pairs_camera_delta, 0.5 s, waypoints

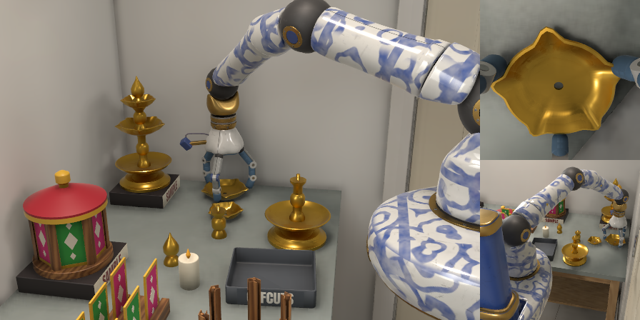R -35 61 1325, 2 93 36, 28 -35 89, 101, tips 0 -59 147, 50 29 146, -51 29 146. Base. Camera 555, -2 -93 -36

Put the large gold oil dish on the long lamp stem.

position x=+0 y=-22 z=-8 grip=-20 thumb thumb_x=+0 thumb_y=+8 thumb_z=+0 index index_x=-10 index_y=-5 index_z=+0 middle middle_x=+10 middle_y=-7 middle_z=+0 | base forward=+0 left=+0 turn_left=+0.0
